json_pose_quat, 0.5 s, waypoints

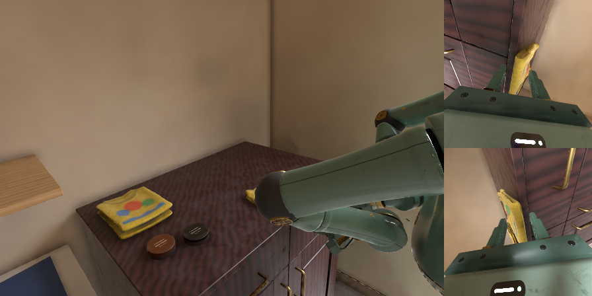R 386 -72 27, 93 13 -35, -34 -4 -94, 48. L 386 72 27, 93 -13 -35, 35 -4 94, 49. Base. Camera 89 660 487, 69 -63 -35, -69 -72 -6
{"right": {"position": [0.386, -0.072, 0.027], "rotation": [0.433, -0.618, 0.540, -0.373], "gripper": 0.048}, "left": {"position": [0.386, 0.072, 0.027], "rotation": [0.430, 0.618, 0.541, 0.375], "gripper": 0.049}, "base": [0.000, 0.000, 0.000]}

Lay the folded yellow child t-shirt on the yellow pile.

{"right": {"position": [0.423, -0.073, 0.020]}, "left": {"position": [0.424, 0.072, 0.019]}}
